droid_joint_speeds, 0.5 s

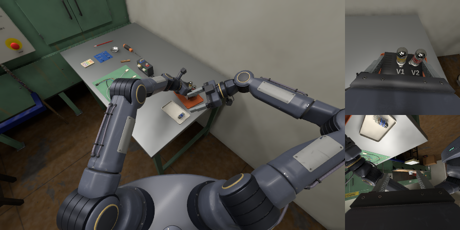R joints 59 56 73 102 -16 53 -78, 457 -114 215, 1 86 -50, -100 1 0, 77. L joints -20 80 -8 51 56 29 88, 686 -154 56, 36 -69 -63, -89 -46 0, 100. Torso joints 515. Camera 45 -6 736, 55 -3 -83, -6 -100 0

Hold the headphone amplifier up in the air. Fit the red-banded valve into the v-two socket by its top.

[0.00, 0.00, 0.00, 0.00, 0.00, 0.00, 0.00, 0.30, 0.06, 0.07, 0.07, -0.02, 0.03, -0.05, -0.12, 0.18, 0.000]
